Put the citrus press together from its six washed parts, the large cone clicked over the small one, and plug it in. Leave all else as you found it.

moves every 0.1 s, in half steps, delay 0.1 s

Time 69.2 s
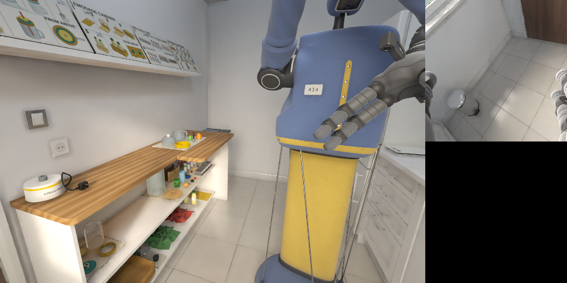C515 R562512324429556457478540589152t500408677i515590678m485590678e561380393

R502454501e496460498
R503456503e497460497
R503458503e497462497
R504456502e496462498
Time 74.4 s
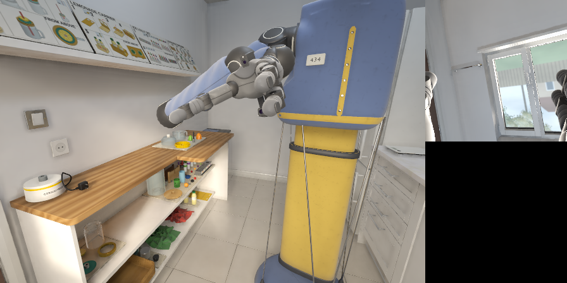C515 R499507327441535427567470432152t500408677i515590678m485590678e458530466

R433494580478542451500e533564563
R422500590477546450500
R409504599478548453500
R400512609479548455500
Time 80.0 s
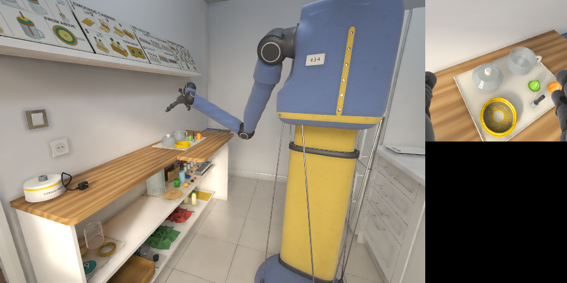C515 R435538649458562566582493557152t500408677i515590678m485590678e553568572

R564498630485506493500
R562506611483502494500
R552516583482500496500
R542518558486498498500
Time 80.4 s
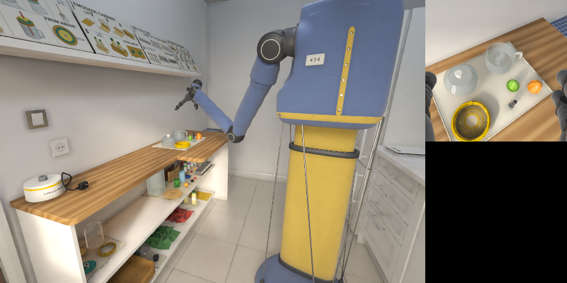C515 R447540673462572558582498557152t500408677i515590678m485590678e535570562

R527512532491498500500
hold
hold
hold
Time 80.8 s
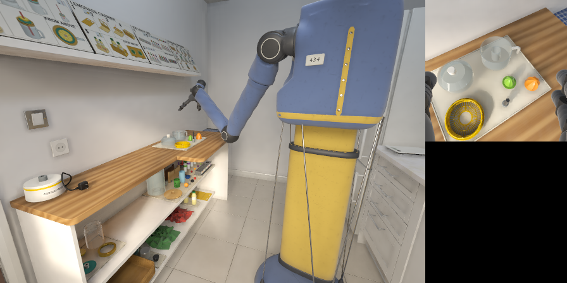C515 R451542677461574554581501558152t500408677i515590678m485590678e530569560

hold
hold
R500498496
R497498492
hold
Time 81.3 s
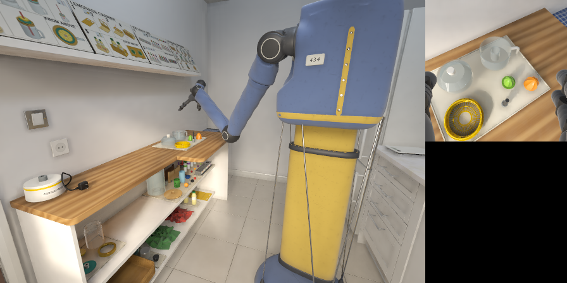C515 R450542677461574554581500558152t500408677i515590678m485590678e530570561

hold
R502496496
hold
Rt500502500i500498500m500498500
R502506496505504502500t500511500i500489500m500489500
R502516495511510505500t500512500i500488500m500488500
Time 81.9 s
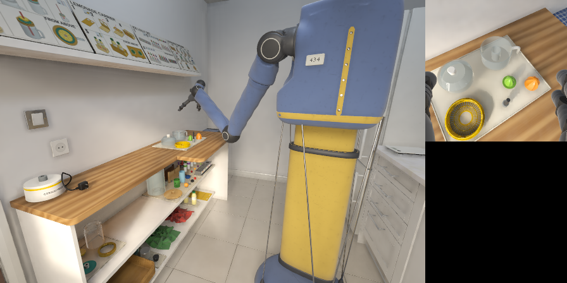C515 R450542676461574555582500558152t500409677i515589678m485589678e530570559

R506530492517516506500t500511500i500489500m500489500
R506538492523520508500t500508499i500490499m500490499e484538405
R506546492526522510500t500506500i500489500m500489500e475540381
R504546491527524512500t500505500i500489500m500489500e474536378
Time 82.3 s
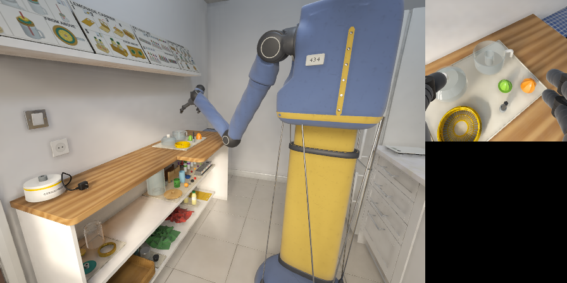C515 R451550676465564568588498548127t500424677i515573678m485573678e529578542

R507548490527526512500t500506500i500488500m500488500e487532389
R507546490528524511500t500507500i500489500m500489500
R506548492528524511500t500508500i500489500m500489500
R505550494528524511500t500508500i500488500m500488500
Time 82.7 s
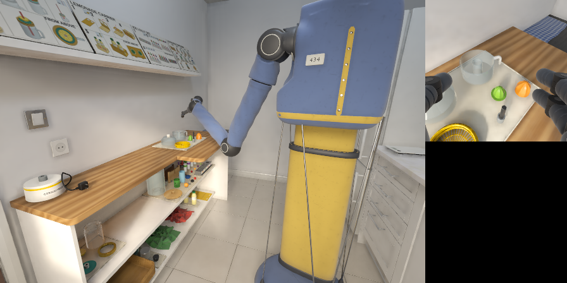C515 R452559674473548584595497532106t500431677i515559678m485559678e528584522

R505550494528524511500t500509500i500488500m500488500
R507554494528524511500t500509500i500488500m500488500
R508568493525522507500t500509500i500488500m500488500e515510467
R509584491523518504500t500509500i500488500m500488500
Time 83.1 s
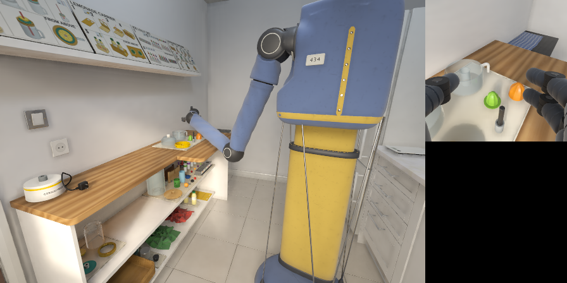C515 R453571673486529595599500515081t500442677i515546678m485546678e531586512

R510592492521516503500t500509500i500488500m500488500
R510594492519516502500t500511500i500488500m500488500
R510578493517514501500t500512500i500494500m500494500
R508562493513510501500t500512500i500494500m500494500
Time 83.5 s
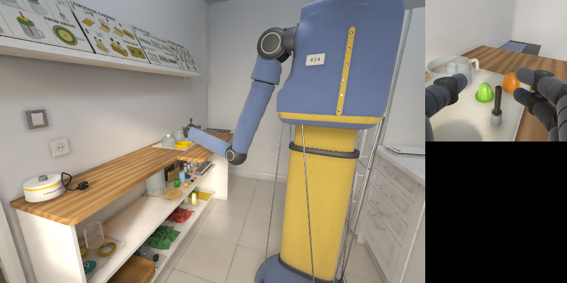C515 R455590672497515599600500503056t500453677i515532678m485532678e532587507

R506534496506506501500t500512500
Ri500499500m500499500
R502498501t500506498i500494498m500494498
Rt500503500i500499500m500499500
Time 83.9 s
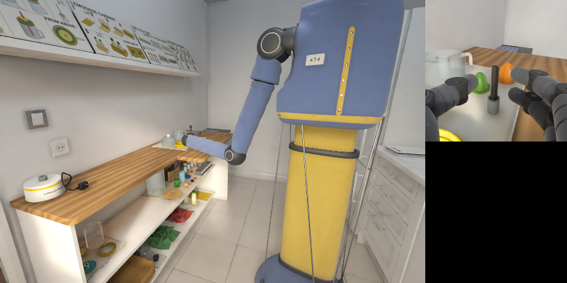C515 R456596671500510599600500500039t500466677i515528678m485528678e532587507

Rt500505499i500496499m500496499
Rt500513497i500492498m500492498
Rt500502500i500502500m500502500
R505496504i500504501m500504501
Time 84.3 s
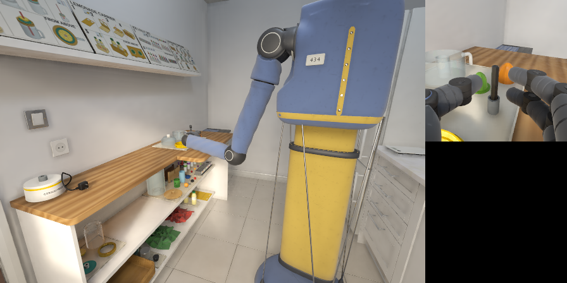C515 R456596671500511599600500500024t500475675i515522677m485522677e531587507

hold
hold
hold
R500506515500494500500
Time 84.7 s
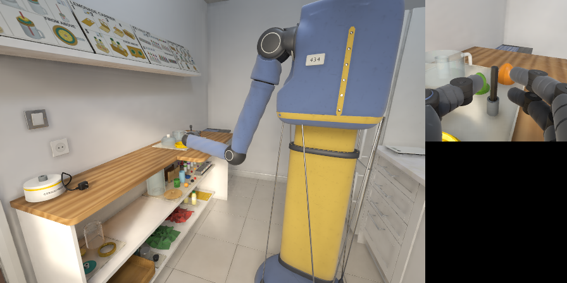C515 R456596672500511599600500500033t500471676i515527678m485527678e532587507

R498516534500486500500
R502520545
R504516546e507496547
R501512536e497494540
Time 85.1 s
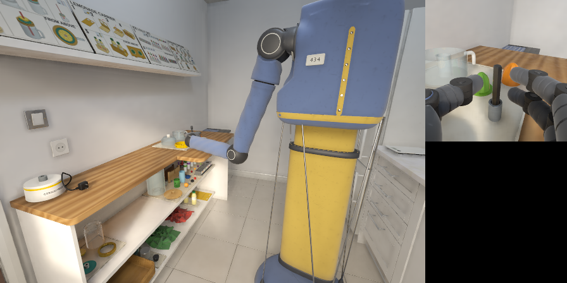C515 R456600680494510599600500506034t500471676i515527678m485527678e535587515

R502508525500498500500e496494529
R501502512
hold
hold
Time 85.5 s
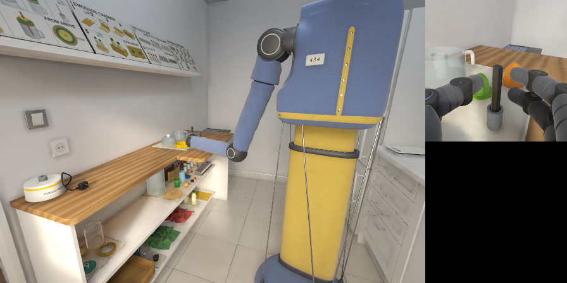C515 R456601684494510599600500506034t500471676i515527678m485527678e535587518

hold
hold
R501498498
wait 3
R503498497t500504500i500495500m500495500
hold
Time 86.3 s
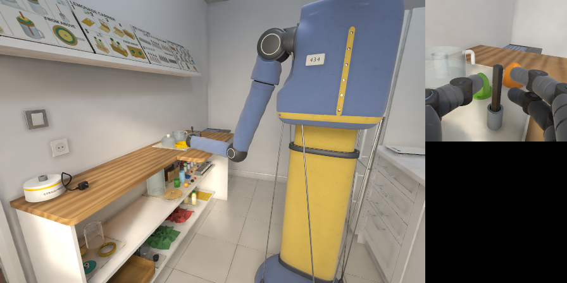C515 R456602683494511599600500507032t500472676i515527678m485527678e535587518

R503498499t500504500i500495500m500495500
Rt500504500i500495500m500495500
Rt500504500i500495500m500495500
Rt500504500i500495500m500495500
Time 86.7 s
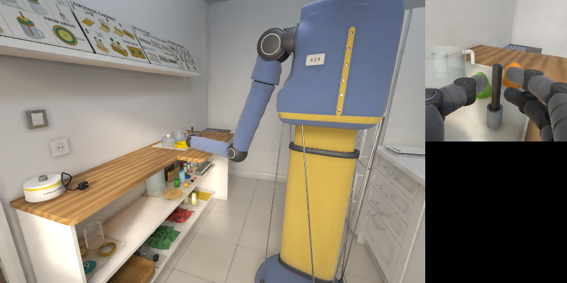C515 R456602683494511599600500507020t500477676i515520678m485520678e536587518

Rt500504500i500495500m500495500
Rt500504500i500495500m500495500
Rt500504500i500495500m500495500
Rt500504500i500495500m500495500
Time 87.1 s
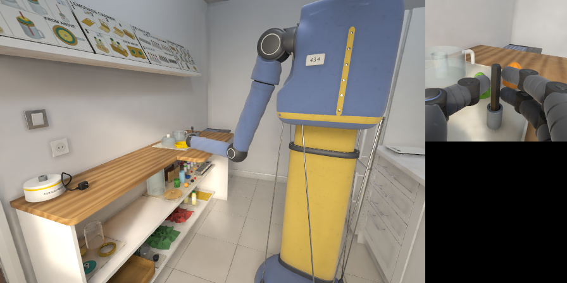C515 R456602683494511599600500507011t500482676i515515678m485515678e536587518

Rt500499500i500495500m500499500
Rt500503499i500498499m500498499
Rt500508496i500495497m500494497
Rt500515494i500492496m500490496
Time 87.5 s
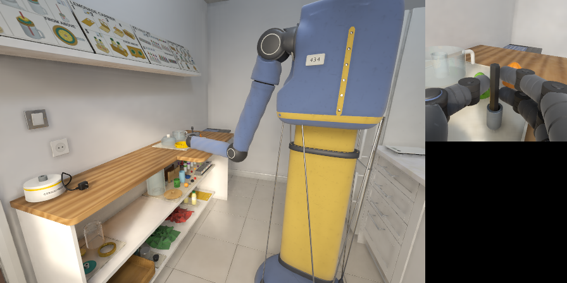C515 R456602683494511599600500507009t500482676i515513678m485514678e536587518

Rt500515494i500490496m500489496
hold
Rt500513495
hold
R503494499
R503476499
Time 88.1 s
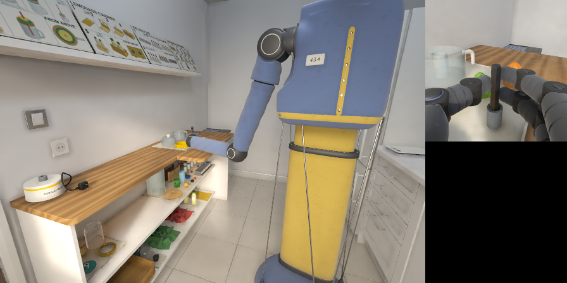C515 R456602683494511599600500507007t500484676i515513678m485513678e536587518

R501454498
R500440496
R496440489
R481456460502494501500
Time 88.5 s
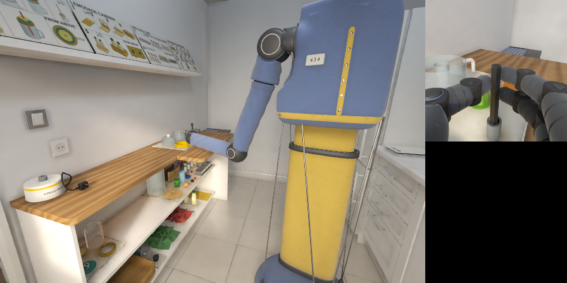C515 R455591683493511599600500507007t500484676i515512678m485513678e535587517

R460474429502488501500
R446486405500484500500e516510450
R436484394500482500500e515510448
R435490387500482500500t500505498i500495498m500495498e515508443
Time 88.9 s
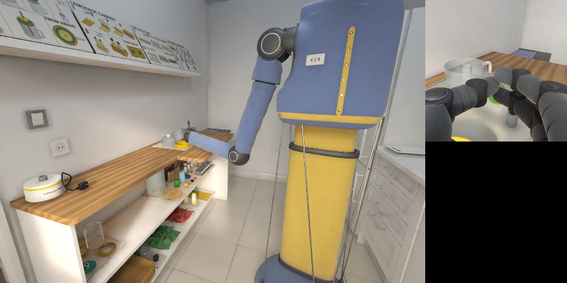C515 R444588664483511598598500517000t500493672i515506675m485506675e538589506

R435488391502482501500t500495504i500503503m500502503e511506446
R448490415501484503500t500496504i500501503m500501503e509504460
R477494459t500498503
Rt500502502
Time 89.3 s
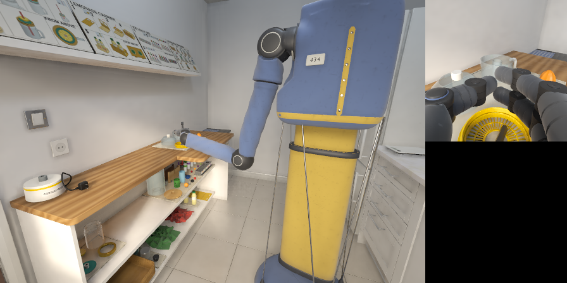C515 R433586647473511596596501527000t500489676i515507678m485507678e541590497

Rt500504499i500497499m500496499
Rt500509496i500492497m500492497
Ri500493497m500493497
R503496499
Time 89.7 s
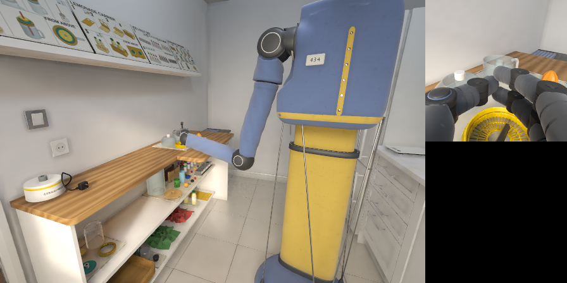C515 R433586647473511596596501527000t500493675i515504677m485504677e541590497

Rt500503499i500498499m500498499
Rt500499500i500501500m500501500
hold
Rt500501500
Ri500499500m500499500
R503498499494498493500t500499500i500501500m500502500
R504498500487494485500t500491500i500509500m500509500
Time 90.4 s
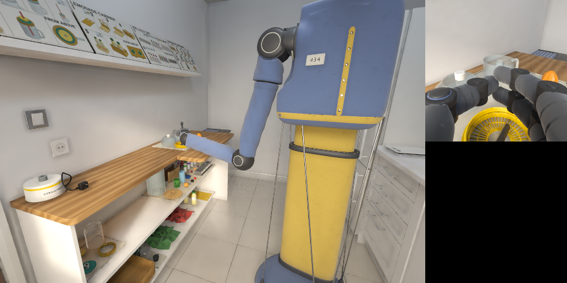C515 R433586647473513595596499528000t500492676i515506678m485506678e541590497

R504498502478490475500t500485500i500516500m500516500
R505498502472484465500t500485501i500516501m500516501
R505500502469478457500
R505500502466474454500m500505500
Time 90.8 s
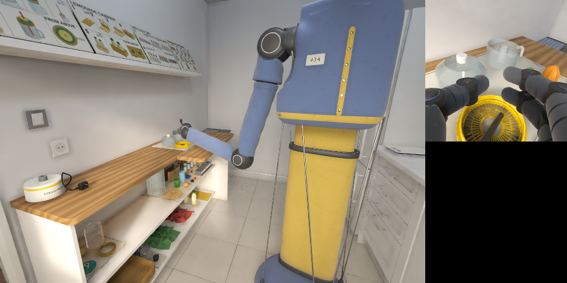C515 R434587647469536588590483539023t500476677i515521678m485522678e540590502

R504502502465468451500i500502500e479488580
R502500501467464452500
R504502502469462453500
R503502503471460456500
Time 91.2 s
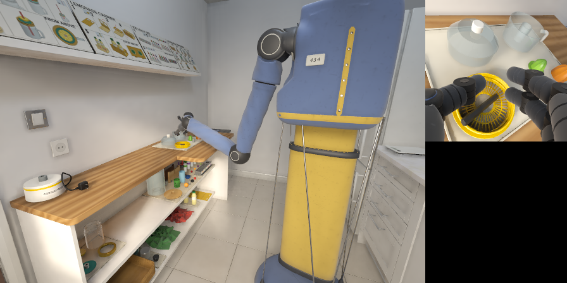C515 R434589647467565569569466565026t500475677i515523678m485523678e539587520

R505504504475456458500
R505504502476452461500
R505502502480450462500
R505504504483448466500
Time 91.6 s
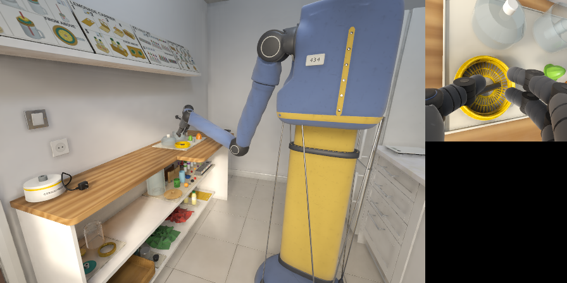C515 R435591647470583546533463587026t500475677i515523678m485523678e540583538

R503506503485446469500
R504508502486444472500
R504506500489442475500
R504506500492442479500
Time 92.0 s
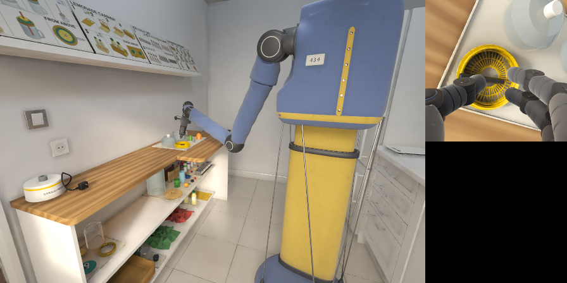C515 R435594648474593526488470595026t500475677i515523678m485523678e532579541

R504506500496440480500
R504506502497440483500
R504508502498438486500
R504508500501436487500
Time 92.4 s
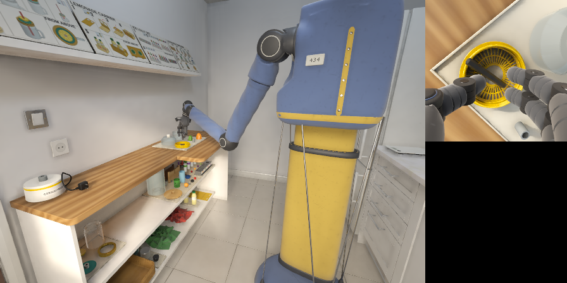C515 R436596648478597512444477579026t500475677i515523678m485523678e523576541

R504506500505436489500
R504506500506438492500
R504506500508440493500
R505506498507444494500
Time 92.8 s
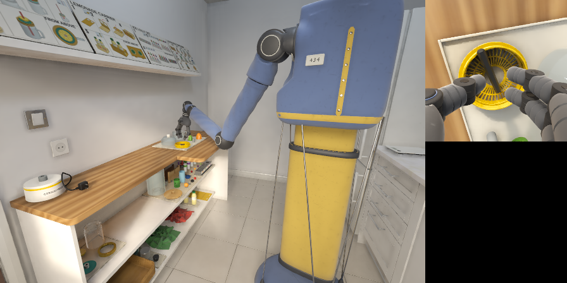C515 R436598648480598506413479544026t500475677i515523678m485523678e518574541

R505504498506454496500
R503502499507466499500
R501500498505480498500
hold
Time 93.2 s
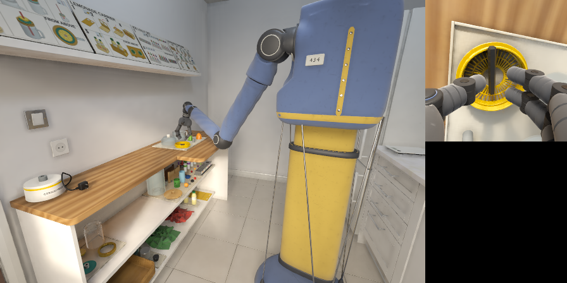C515 R437599647481598505404480519026t500475677i515523678m485523678e516574540

R503498499500498500500
hold
hold
R500502500497500497500
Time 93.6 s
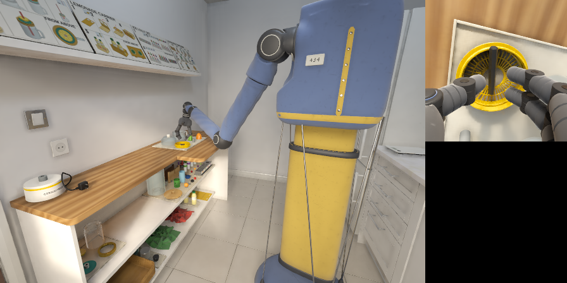C515 R437599647481598505404480518026t500475677i515523678m485523678e516574539

R500510500493496492500
R497518501488494488500
R498522499484492486500
R498522499486494487500
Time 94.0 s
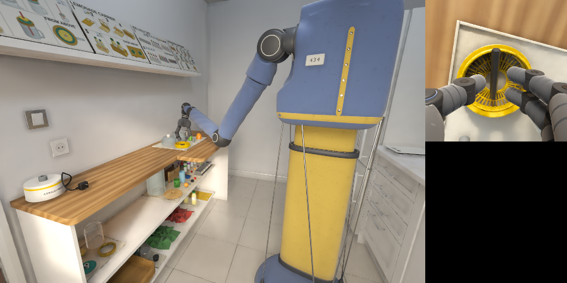C515 R437604647488599496402489515026t500475677i515523678m485523678e514571545

R500518500491496491500
R499516497
R500518496
R501520494
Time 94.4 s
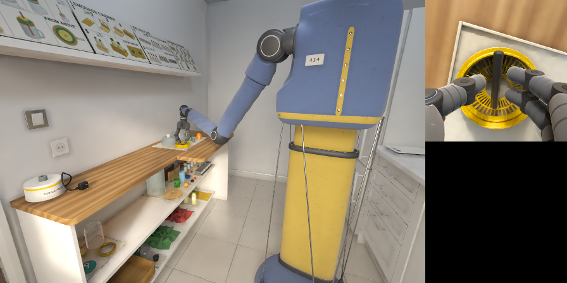C515 R436608647493599491401494514026t500475677i515523678m485523678e513569547

R500520496
R499514497
hold
hold
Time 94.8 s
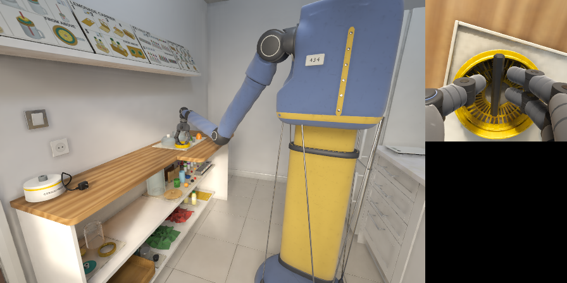C515 R436612647492599492401494514026t500475677i515523678m485523678e514570547

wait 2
Rt500502500i500498500m500499500
Rt500506500i500495500m500495500
Ri500495500
Rt500506500i500495500m500495500
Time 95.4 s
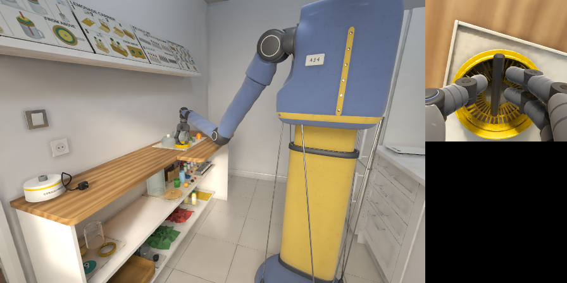C515 R436612647492599492401494514018t500479677i515520678m485520678e514570547

Rt500506500i500494500m500495500
Rt500506500i500495500m500495500
Rt500506500i500494500m500495500
Rt500503499i500497499m500499500
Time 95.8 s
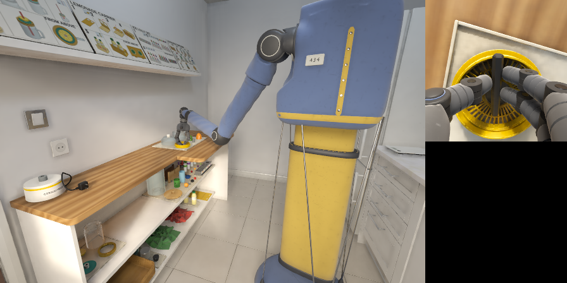C515 R436612647492599492401493514010t500484678i515516679m485516679e514570547

Rt500510495i500492496m500493497
Rt500517492i500487494m500488495
Rt500520490i500484493m500485493
hold
Ri500483493m500485494
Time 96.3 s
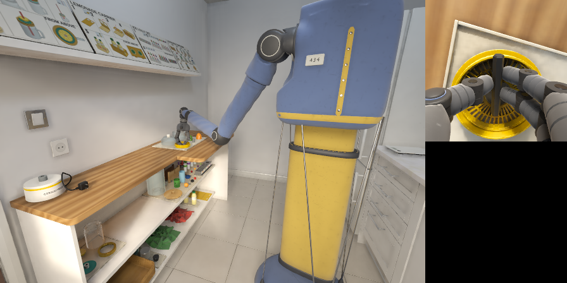C515 R436612647492599492401494514007t500486676i515516678m485515678e514570547

hold
Rt500518492
hold
R501486498
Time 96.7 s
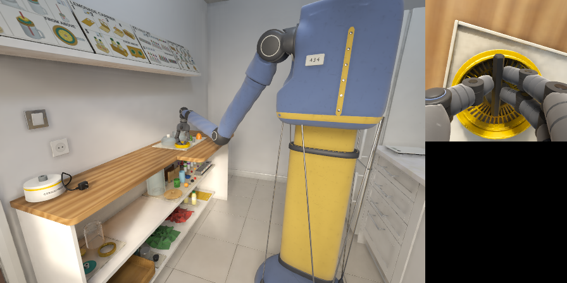C515 R436612647492599492401494514007t500486676i515516678m485516678e514570547

R501472498
R503464497501500503500
R503464497505502504500
R504462495510504511500
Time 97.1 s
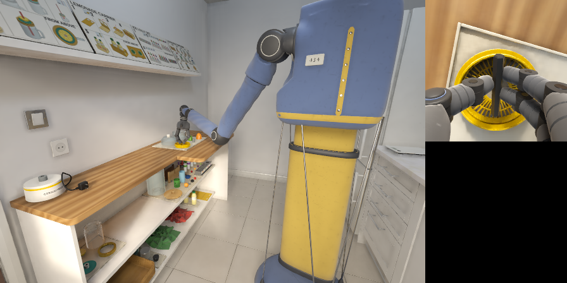C515 R436606647491599493401492514007t500486676i515516678m485516678e513570546

R504456495517506516500
R504456495519508517500
R504464495516506514500
R503478497509504509500
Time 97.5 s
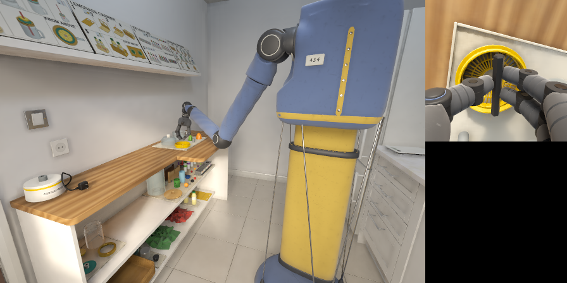C515 R436598646479598506404479517007t500486676i515516678m485516678e516574538

hold
hold
hold
R494492480501506503500
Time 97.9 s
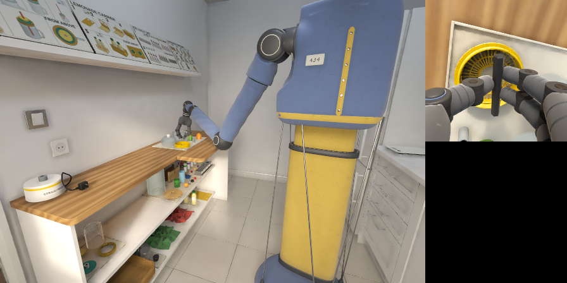C515 R436597647478597507404477517007t500486676i515516678m485516678e516575538

R485484460499514506500
R476478436498524510500
R467474422495530511500
R459474407494534513500
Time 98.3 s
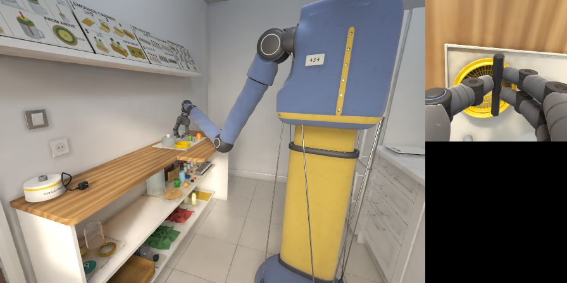C515 R431593635474596510410472533007t500486676i515516678m485516678e518578529

R453472400493536516500
R454472398492536518500
R454470398490534517500
R452472397489532519500
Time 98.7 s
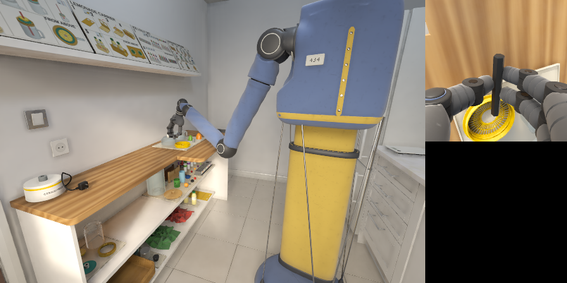C515 R420587613466593513426464556007t500486676i515516678m485516678e522582518

R452472397489530519500
R450472396488530521500
R450474398486528520500
R450476398486526520500
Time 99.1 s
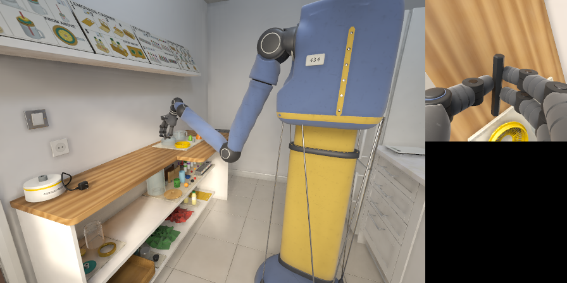C515 R409582591456588515446460574007t500486676i515516678m485516678e526585509

R449476400486524520500
R448478402486522520500
R447478399486520522500
R446482401486518522500
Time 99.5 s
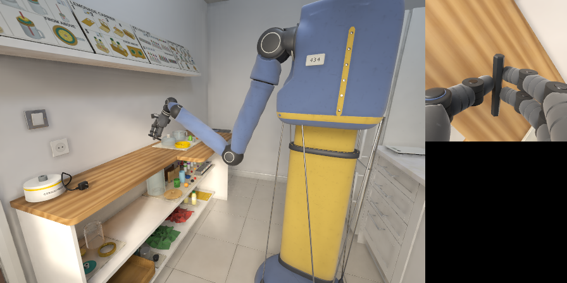C515 R397578570446583516465461586007t500486676i515516678m485516678e528587502

R442480399486518522500
R442482401486518522500
R443484404486514522500
R441486403486512522500t500517492m500484493
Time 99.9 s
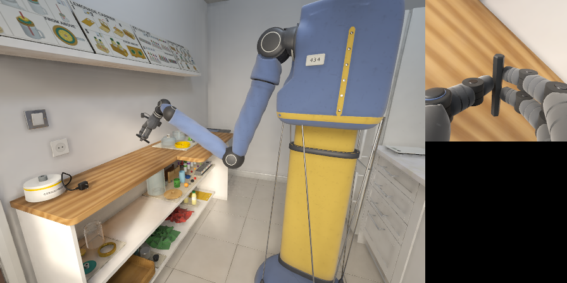C515 R384575548436576515482467593007t500486676i515516678m485516678e526586489

R441486403486512520500e477482395
R438490404486512520500e477476386
R437490406487510523500e474466369
R437494406487508523500e475460361
